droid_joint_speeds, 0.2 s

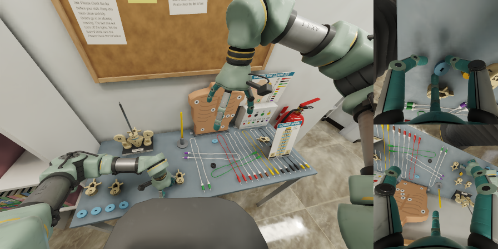R joints 110 32 -79 105 -117 135 118, 432 -134 1219, 0 0 -100, 0 100 0, 142, tips 0 -82 147, 71 41 147, -71 41 147. L joints 57 32 -93 117 -157 102 114, 350 109 794, 0 0 -100, 54 84 0, 43, tips 0 30 146, 23 -13 144, -27 -18 146. Torso joints 429. Base. Camera 109 -2 1469, 72 -1 -69, -2 -100 0

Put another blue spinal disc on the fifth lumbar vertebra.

[0.00, 0.00, 0.01, 0.01, 0.00, 0.00, 0.01, 0.00, 0.000, 0.000, 0.000, 0.000, 0.000, 0.000, 0.000, 0.000, 0.000, 0.12, 0.03, 0.04, 0.14, 0.07, 0.13, 0.00, 0.94, 0.000, -0.006, 0.001, -0.010, 0.004, 0.000, 0.003, 0.008, -0.002, 0.000, 0.000, 0.000, 0.00]
